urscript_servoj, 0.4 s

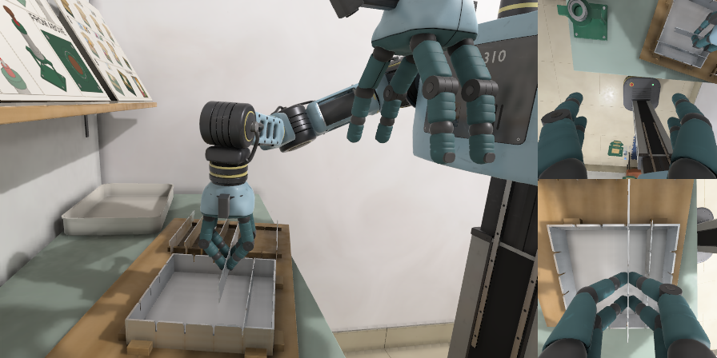R joints 62 18 -69 82 -119 101 74, 493 -66 101, -2 -6 -100, -96 28 0, 0, tips 19 -4 130, 19 7 131, -19 6 131, -19 -5 131. L joints 107 54 -81 124 -69 103 -17, 359 170 329, 0 0 -100, 0 -100 0, 112, tips 19 66 131, 19 -66 131, -19 -66 131, -19 66 131. Torso joints 729. Base. Camera 567 438 354, -26 -94 -22, -97 25 5
servoj([1.0767, 0.3145, -1.2011, 1.4385, -2.0821, 1.7567, 1.2899]) # right
rq_move(255) # right
set_thumb([0.019, -0.004, 0.130]) # right
set_index([0.019, 0.007, 0.131]) # right
set_middle([-0.019, 0.006, 0.131]) # right
set_ring([-0.019, -0.005, 0.131]) # right
servoj([1.8620, 0.9461, -1.4161, 2.1653, -1.2055, 1.7938, -0.2979]) # left
rq_move(0) # left
set_thumb([0.019, 0.066, 0.131]) # left
set_index([0.019, -0.066, 0.131]) # left
set_middle([-0.019, -0.066, 0.131]) # left
set_ring([-0.019, 0.066, 0.131]) # left
set_torso([0.729])
set_base([0.000, 0.000, 0.0000])

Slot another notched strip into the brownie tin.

servoj([1.1006, 0.2032, -1.2245, 1.3077, -2.1032, 1.7291, 1.2823]) # right
rq_move(254) # right
set_thumb([0.019, 0.017, 0.117]) # right
set_index([0.019, -0.024, 0.109]) # right
set_middle([-0.019, -0.025, 0.108]) # right
set_ring([-0.019, 0.026, 0.108]) # right
servoj([1.8616, 0.9470, -1.4157, 2.1656, -1.2048, 1.7929, -0.2981]) # left
